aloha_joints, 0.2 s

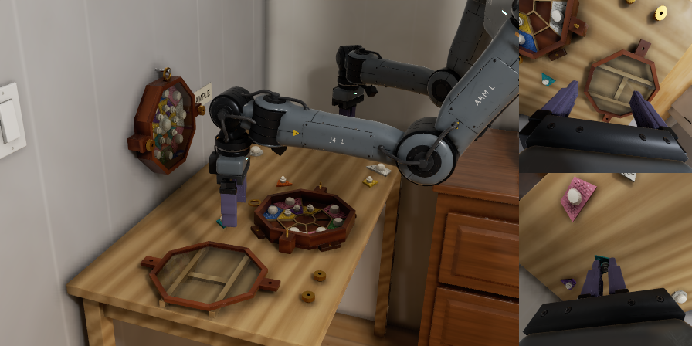R joints 6 8 39 85 30 -95 -37, 348 -567 75, 0 0 -100, 54 84 0, 15. L joints 24 -6 -13 74 0 -99 15, 556 109 138, 0 0 -100, 0 100 0, 94. Torso joints 633. Base. Camera 341 1192 719, 14 -90 -42, -99 -15 0
[0.426, -0.109, -0.235, 1.288, -0.003, -1.727, 0.261, 1.00, 0.105, 0.141, 0.672, 1.476, 0.523, -1.654, -0.638, 0.16, 0.633, 0.000, 0.000, 0.000]

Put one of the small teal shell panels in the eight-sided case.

[0.425, -0.109, -0.235, 1.289, -0.003, -1.727, 0.261, 1.00, 0.022, 0.105, 0.530, 1.613, 0.597, -1.707, -0.508, 0.00, 0.633, 0.000, 0.000, 0.000]
